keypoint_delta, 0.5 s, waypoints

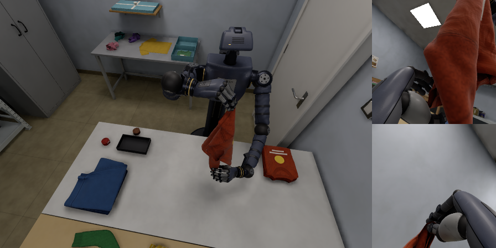R 166 407 423, 74 62 -26, 58 -79 -21, 0, tips 14 41 124, 21 51 126, 2 47 125, -13 47 121, -28 48 109. L 167 881 402, -97 6 25, 22 70 68, 50, tips 15 -14 124, 21 -79 125, 4 -79 125, -12 -80 121, -27 -81 109. Base. Camera 1908, 1 78 63, 100 -2 0

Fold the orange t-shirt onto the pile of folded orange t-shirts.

R499500500t506534482i498479490m503491494r500500500l500500500 L501500501495491488502509507t500493500i500508500m500509500r500507500l500510500 B500500500
